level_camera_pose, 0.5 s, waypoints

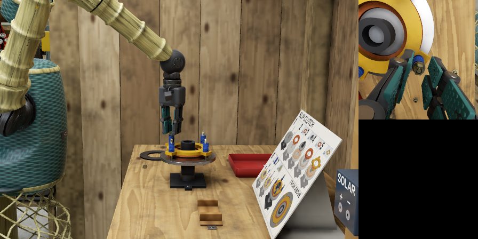R -23 337 1580, 0 100 0, -90 -1 44, 24. Base. Camera 512, 0 19 98, 100 -1 0
R494584645500600500410499544024 B500500500

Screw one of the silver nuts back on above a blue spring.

R494584645499600500400499497025
